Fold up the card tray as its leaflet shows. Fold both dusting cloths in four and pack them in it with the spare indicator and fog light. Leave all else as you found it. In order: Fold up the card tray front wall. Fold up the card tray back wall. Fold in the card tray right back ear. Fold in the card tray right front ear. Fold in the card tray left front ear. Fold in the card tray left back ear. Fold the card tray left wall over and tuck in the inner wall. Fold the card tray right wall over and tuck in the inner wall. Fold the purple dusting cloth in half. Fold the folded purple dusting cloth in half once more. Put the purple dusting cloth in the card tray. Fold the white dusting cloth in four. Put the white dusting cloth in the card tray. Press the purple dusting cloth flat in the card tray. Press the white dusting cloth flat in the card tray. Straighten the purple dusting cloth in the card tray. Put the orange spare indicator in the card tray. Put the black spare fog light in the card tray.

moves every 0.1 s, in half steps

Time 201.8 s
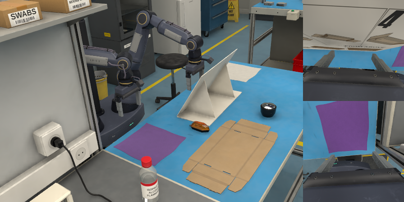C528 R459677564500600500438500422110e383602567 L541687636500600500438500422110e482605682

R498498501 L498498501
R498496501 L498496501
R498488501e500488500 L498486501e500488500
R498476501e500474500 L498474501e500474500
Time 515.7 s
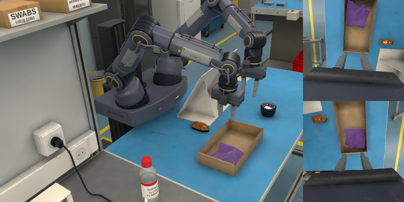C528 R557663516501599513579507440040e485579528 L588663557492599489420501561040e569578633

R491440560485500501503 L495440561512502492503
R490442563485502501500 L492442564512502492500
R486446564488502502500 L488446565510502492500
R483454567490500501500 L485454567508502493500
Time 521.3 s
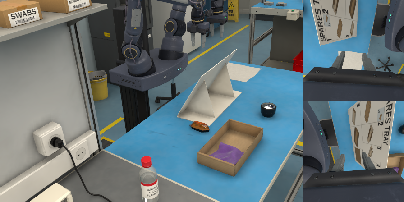C528 R548642661500600500578499438050e476559643 L579642700500600500422500562050e545558766

B500503500
B499510500
B498520500
B497530501
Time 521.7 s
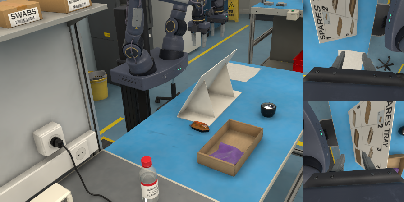C528 R549642662501600500578499438050e478559646 L581642701500600500422500562050e548558769

B496541501
B495549501
B494555501
B493561502
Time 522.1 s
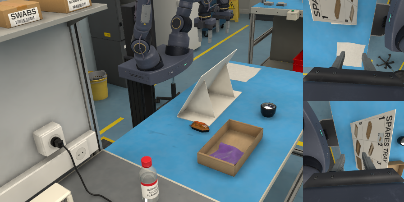C528 R561642681500600500579499438050e489559663 L592642720500600500422500562050e558558786

B493566502
B493568501
B492570501
B492569501
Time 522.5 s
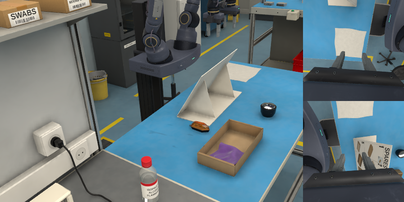C528 R577642705500600500579499439050e505559687 L608642745500600500421500562050e573558811

B493568502
B493565502
B494557501
B494552501
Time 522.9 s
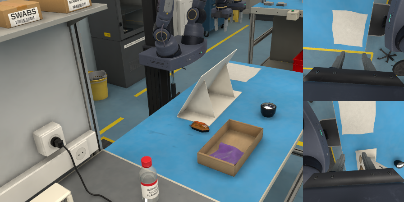C528 R592642729500600499579499439050e519559710 L623642769500600499421500561050e588558834

B495545501
B496536501
B498526500
B499515500
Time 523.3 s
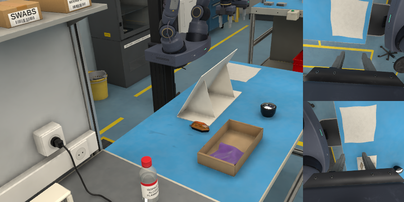C528 R600642743500600499579499439050e528559723 L631642783500600499421500561050e596558848

hold
hold
hold
hold
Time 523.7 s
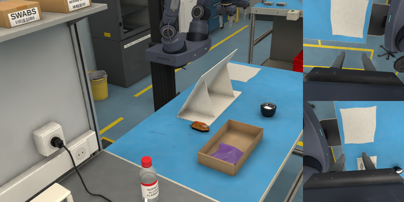C528 R601642743500600500579499439050e529559725 L631642783500600500421500561050e597558849

hold
hold
hold
R497504499 L497504499
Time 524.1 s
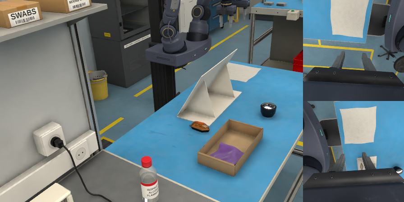C528 R601642744500600500579499439050e529559725 L632642783500600499421500561050e597558849

R499512498 L499512498
R501524496 L501524496
R502536493 L502536493
R501550489 L502550489
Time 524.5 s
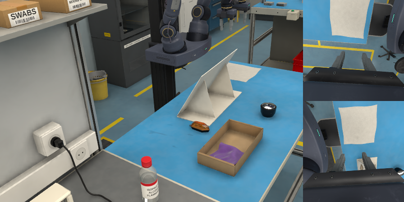C528 R601647743500600500579500439050e531559724 L632647782500600500421500561050e599558847

R502560487 L504560486
R503574484 L506572485
R505576484 L507576485
R504580482 L505580484
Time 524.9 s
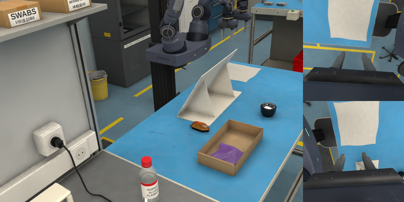C528 R603664739500600500579500439050e538562722 L634664778500600500421500561050e608560839

R504580482 L504580482
R504582482 L504580482
R505578484499502498500 L505578484
R505578484 L505578484499502498500
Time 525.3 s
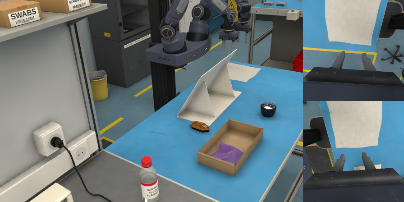C528 R604681735500600500579499438050e548567720 L635682775500600500421500561050e619566828

R505578484 L507578483
R504580482 L507578483
R504580482 L507580483
R504580486 L504580486
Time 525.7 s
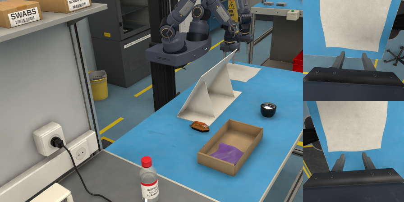C528 R606699731500600499579499438050e560576718 L637699771500600500422500562050e628574816

R502578489 L502578489
R500574494 L502574493
R501570497 L501568497
R500556500 L500554500
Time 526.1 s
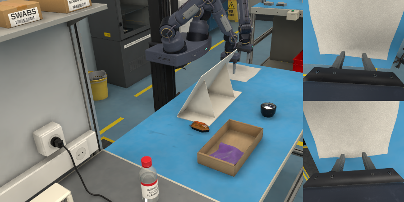C528 R606715730501600500579499438050e570586718 L638715769500600500421500562050e634584804

R498542501 L497542499
R497526499 L497528499
R498516501 L498518501
R498508501
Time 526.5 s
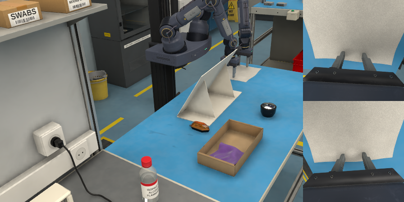C528 R606720730501600499579499438050e574590719 L638721769501600500422501562050e635589799

hold
hold
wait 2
R498500501 L498502501
R498502501
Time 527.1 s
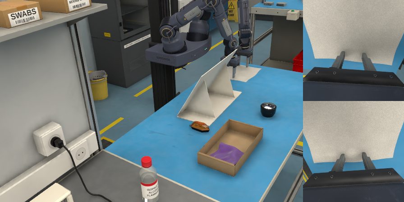C528 R606721730501600499579499438050e575591719 L638721769501600500422501562050e635589798

R498504501 L498504501
R498504501 L498504501
R500504500 L498504501
R500504500 L498504501
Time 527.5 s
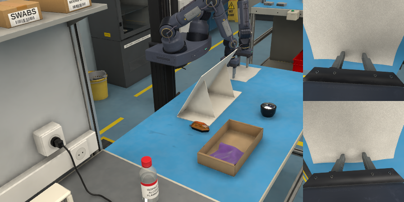C528 R606721730501600499579499438050e575591719 L638721769501600500422501562050e636589798

hold
R498504501 L498504501498500501500
hold
hold
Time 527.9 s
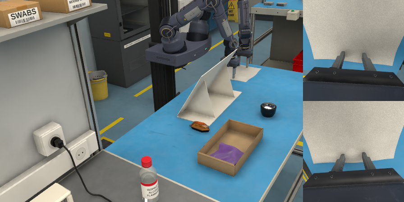C528 R606721730500600500579499438050e575591719 L638721769500600499422501562050e636590798

hold
L498504501500500500500
R498504501500500500500
R498502501500500500494 L498504501500500500494
hold
R498504501 L498502501
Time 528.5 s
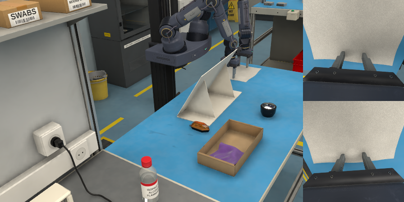C528 R606721730500600500579500438050e575592718 L638721769500600500421500562050e636590798

hold
hold
L498504501
R498502501500500500493 L498504501500500500493
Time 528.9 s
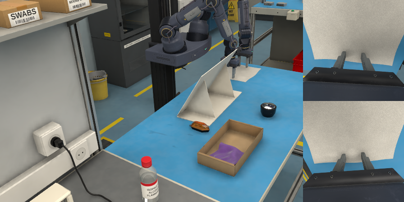C528 R606721730500600500579500438045e575592718 L638721769500600500421500562044e636590798

hold
R500504500
hold
R498504501500500500494 L498502501500500500493
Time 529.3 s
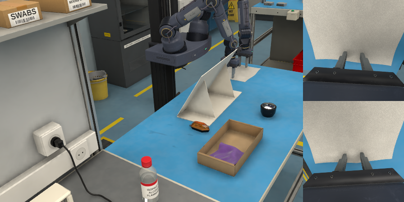C528 R606721730500600500579500438033e575592718 L638721769500600500421500562032e636590798

hold
L498504501
hold
R498502501500500500493 L498504501500500500494
hold
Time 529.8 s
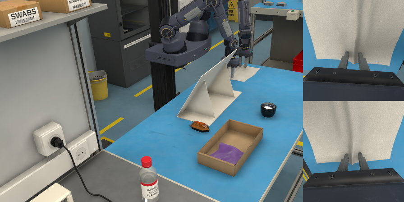C528 R606721730500600500579500438027e575592718 L638721769500600500421500562027e636590798

R498504501
L496502501
R498504501500500500493 L496504501500502500493
hold
R496504501
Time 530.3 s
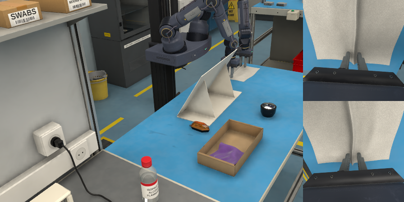C528 R607721730500600499579500438021e575592719 L638721769500600500422500562020e636590798

hold
R496504501500500500493 L498502501498500501493
L498504501
hold
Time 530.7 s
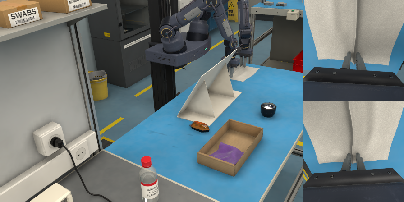C528 R606721730500600499578500438014e575592719 L638721769500600499422501562014e636590798

hold
R498502501500500500493 L498504501500500500493
R498504501500500500493 L498502501500500500493
L498504501500500500495
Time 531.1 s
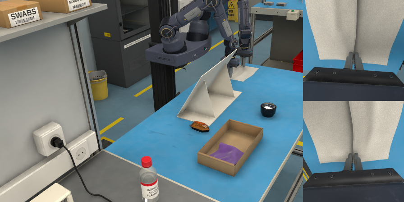C528 R606721730499600499578500438006e575592719 L638721769500600499422501562005e636590798

R497504499501500497495
hold
R499502498500500500500
hold
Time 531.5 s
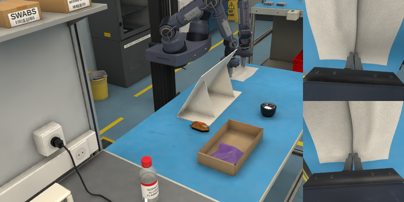C528 R606721730500600500578500438005e575592718 L638721769500600499422501562002e636590798

R498504501 L498502501
hold
L498504501
hold
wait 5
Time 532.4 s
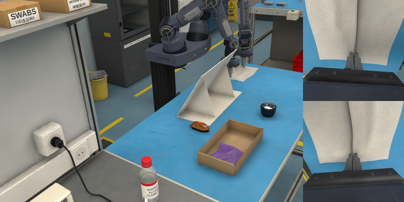C528 R606721730500600500578500438003e575592719 L638721769500600499422501562002e636590798

R498496501 L498496501501500502500
R498488501 L498488501
R496476501 L499476503
R496466501500498500500 L497466503
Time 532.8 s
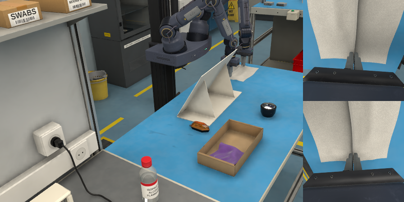C528 R606720730500600500578500438003e574590718 L638720769499600500422500562002e636588801

R498462501 L496462501502500499500
R497458499 L498458501
R498456501 L498454501
R498454501 L498454501
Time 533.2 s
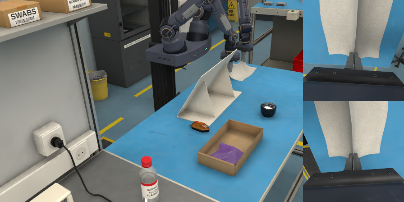C528 R606712730500600500579500439003e568584717 L638712769500600500422500562002e633582806

R497454499 L498456501
R499456498500498500500 L496456501500498500500
R502456495500494500500 L494456502500494500500
R506456492500490500500 L492456501500490500500
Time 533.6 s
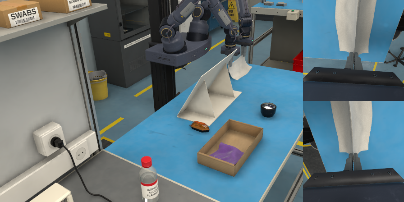C528 R606702730500600500580500439003e562579716 L637702770500600500421500561002e630577812

R510460486500486500500 L489460499500486500500
R513466483500482500500 L487466500500482500500
R515474482500480500500 L485474501500480500500
R515478482500480500500 L485478501500480500500
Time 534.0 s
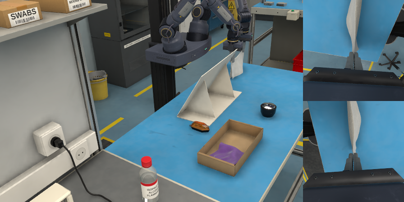C528 R610693726500600500587500450003e558577713 L635694770500600500414500550002e626572816

R516482484500480500500 L485482499500480500500
R516484484500480500500 L485484499500480500500
R516490484500480500500 L483488499500480500500
R514494487500480500500 L483492499500480500500
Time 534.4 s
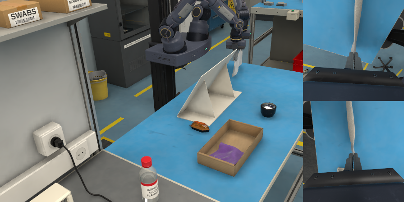C528 R613690722500600500593500463003e557578710 L632690769500600500407500537002e622569816

R517496488500480500500 L483496499500480500500
R517498488499480498500 L485498499500480500500
R517500488499480498500 L484500497500480500500
R516500490500480500500 L482500498500480500500
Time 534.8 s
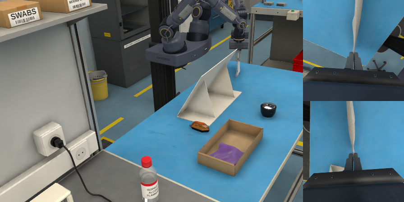C528 R617690720500600500597500478003e558581708 L629690769500600500403500523002e620568815

R516500490500480500500 L480500496500480500500
R518500490500480500500 L482500496500480500500
R518500492500480500500 L482500496500480500500
R518500492500480500500 L484500495500480500500
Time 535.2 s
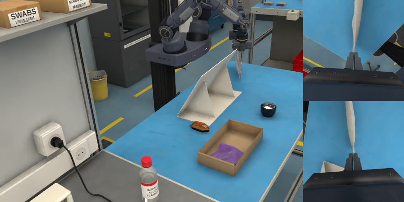C528 R621690718500600500600500492003e560584706 L626690768500600500400500509002e618567812

R516498492499480498500 L483500493500480500500
R516498492499480498500 L481500494500480500500
R515500495500482500500 L484498495500482500500
R511500496500484500500 L486498496500484500500
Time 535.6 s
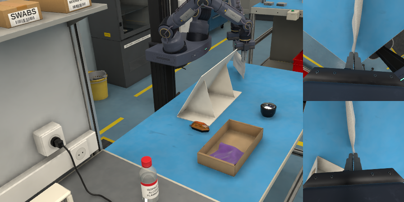C528 R624690716500600500600500505003e561587705 L623690766500600500400500496002e616567810

R509498497500490500500 L490500497500488500500
R504498499500494500500 L493500498500494500500
hold
hold
